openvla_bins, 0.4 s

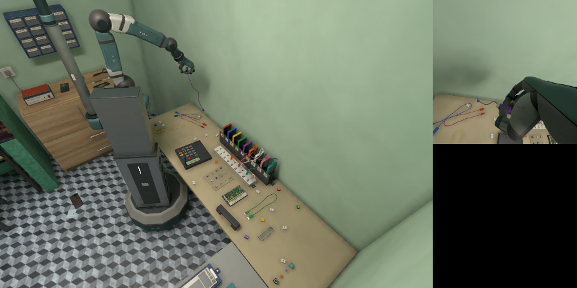R -195 -453 1475, -23 55 80, 97 2 26, 1, tips 19 37 106, 19 59 108, 7 45 63. Base. Camera 1249, 1 -69 -73

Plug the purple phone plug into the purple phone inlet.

166 148 103 107 123 102 0 128 128 128 128 128 128 128 128 128 128 128 128
